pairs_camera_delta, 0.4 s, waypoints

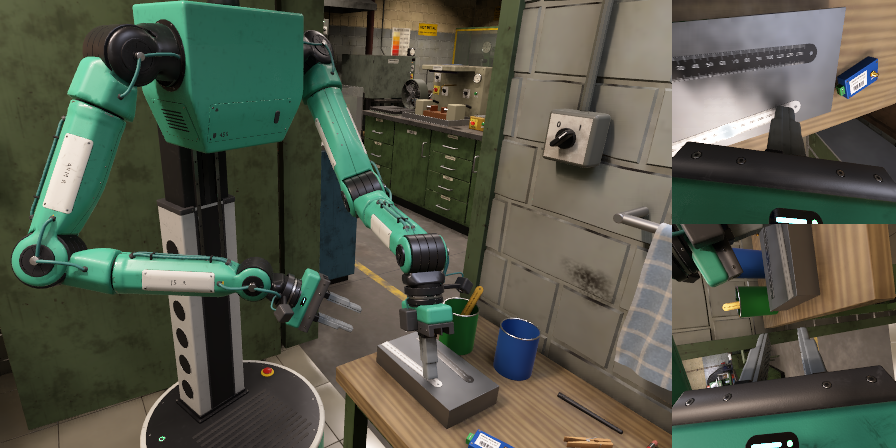R 30 188 911, 90 40 18, -41 91 7, 32. L 167 261 801, 7 100 -3, 26 -4 -97, 0. Base. Camera 578, 3 -93 -35

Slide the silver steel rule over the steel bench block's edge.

R: position x=+0 y=+0 z=+0 | L: position x=-6 y=+1 z=+10 rotation rx=+0.1 ry=+0.0 rz=+0.1
